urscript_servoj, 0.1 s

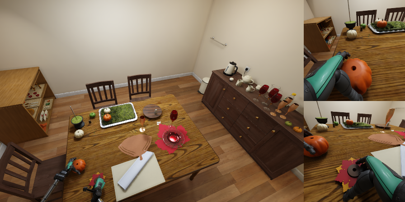R joints -8 28 -21 113 -14 -53 93, 459 -192 18, 39 37 -84, 73 -68 4, 72, tips 15 -12 123, 15 105 124, 6 44 75, -10 40 66, -21 39 60. L joints 53 -2 -50 44 25 -36 59, 660 -73 52, 8 -52 -85, -99 -15 0, 96, tips 15 36 106, 21 -130 107, 4 -130 108, -13 -131 104, -31 -124 85. Torso joints 296. Base. Camera -89 -416 1414, 65 -34 -68, -42 -90 5
servoj([-0.1321, 0.4873, -0.3628, 1.9751, -0.2368, -0.9276, 1.6239]) # right
rq_move(64) # right
set_thumb([0.015, -0.012, 0.123]) # right
set_index([0.015, 0.105, 0.124]) # right
set_middle([0.006, 0.044, 0.075]) # right
set_ring([-0.010, 0.040, 0.066]) # right
set_little([-0.021, 0.039, 0.060]) # right
servoj([0.9241, -0.0306, -0.8772, 0.7612, 0.4298, -0.6241, 1.0323]) # left
rq_move(0) # left
set_thumb([0.015, 0.036, 0.106]) # left
set_index([0.021, -0.130, 0.107]) # left
set_middle([0.004, -0.130, 0.108]) # left
set_ring([-0.013, -0.131, 0.104]) # left
set_little([-0.031, -0.124, 0.085]) # left
set_torso([0.296])
set_base([0.000, 0.000, 0.0000])

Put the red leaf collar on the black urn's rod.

servoj([-0.1318, 0.4822, -0.3645, 1.9610, -0.2436, -0.9165, 1.6272]) # right
rq_move(65) # right
set_index([0.016, 0.106, 0.124]) # right
set_ring([-0.011, 0.041, 0.067]) # right
set_little([-0.020, 0.039, 0.060]) # right
servoj([0.9246, -0.0312, -0.8771, 0.7600, 0.4302, -0.6237, 1.0318]) # left
set_thumb([0.014, 0.036, 0.106]) # left
set_little([-0.031, -0.125, 0.083]) # left
